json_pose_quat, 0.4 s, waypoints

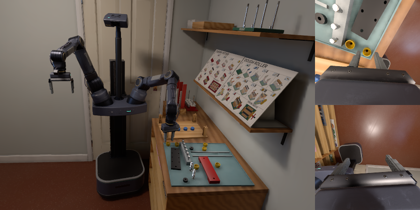R 363 -400 349, 0 0 -100, 0 -100 0, 110. L 602 270 58, 0 0 -100, 9 -100 0, 42. Base. Camera 1682 -181 772, -88 29 -37, 29 96 7
{"right": {"position": [0.363, -0.400, 0.349], "rotation": [0.000, -1.000, 0.000, 0.001], "gripper": 0.110}, "left": {"position": [0.602, 0.270, 0.058], "rotation": [0.000, -0.999, -0.043, 0.002], "gripper": 0.042}, "base": [0.000, 0.000, 0.000]}

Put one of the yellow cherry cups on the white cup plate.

{"left": {"position": [0.599, 0.272, 0.037]}}
